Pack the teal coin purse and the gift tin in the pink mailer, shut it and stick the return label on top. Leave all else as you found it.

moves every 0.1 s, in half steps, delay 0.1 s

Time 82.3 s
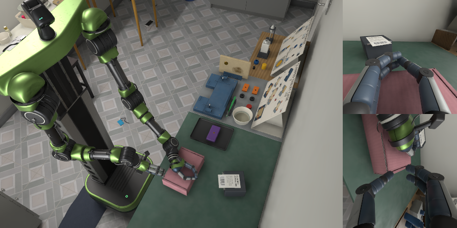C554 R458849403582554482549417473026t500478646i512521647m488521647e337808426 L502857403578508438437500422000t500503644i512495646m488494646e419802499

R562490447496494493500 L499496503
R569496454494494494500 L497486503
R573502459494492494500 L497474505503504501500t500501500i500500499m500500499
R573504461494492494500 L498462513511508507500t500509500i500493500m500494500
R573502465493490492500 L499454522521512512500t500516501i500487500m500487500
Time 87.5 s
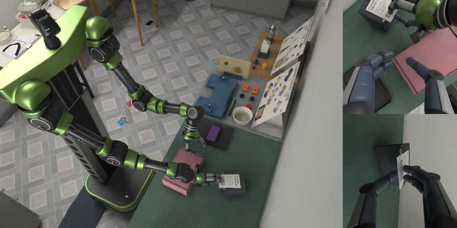C554 R534860397595531501531405501009t500487644i512513646m488513646e405798413 L508841433531586459409514461026t500522645i512479647m488479647e432809503

Ri500496501m500497501
R498498501t500504500i500496500m500496500
Rt500505500i500495500m500494500
Rt500505500i500495500
Rt500501499i500498499m500499499
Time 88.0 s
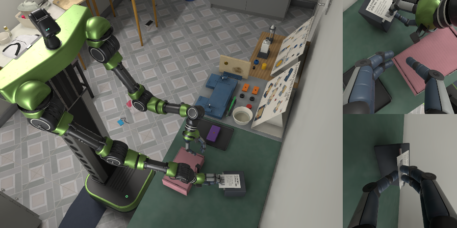C554 R534860397595531501531405501000t500491646i512508647m488508647e405798413 L508841433531586459409514461026t500522645i512479647m488479647e432809503

Rt500507496i500495497m500495497
Rt500513493i500490495m500491495
Rt500515492i500488494m500489495
hold
Rt500513493
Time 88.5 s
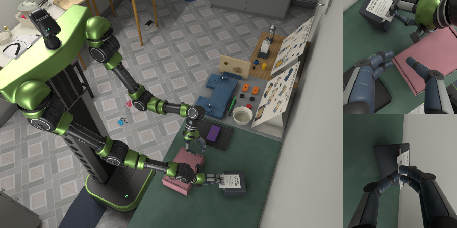C554 R534860397595531501531405501000t500493644i512507646m488507646e406798413 L508841433531586459409514461026t500522645i512479647m488479647e432809503

R494494500
R490478501
R484458501
R475440502
R465426503
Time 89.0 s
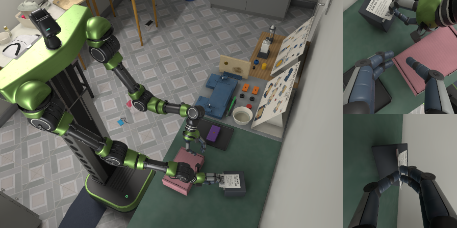C554 R533856397595532500532405500000t500494643i512506646m488506646e401801413 L508841433531586459409514461026t500522645i512479647m488479647e432809503

R454418507501502497500
R436422517501508497500
R417440534499516498500
R397460552500524500500
R384480564500530500500
